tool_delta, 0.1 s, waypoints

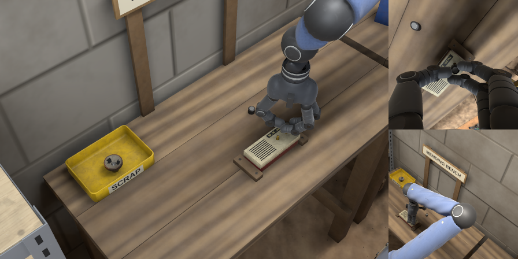R 199 910 771, 0 100 0, 97 0 -24, 0, tips 0 -14 158, 15 17 161, -15 -2 156. Base. Camera 1820, -2 76 65, 100 3 0

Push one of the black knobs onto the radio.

R495500513500500501500t500508495i500485492m500499499 B500501500
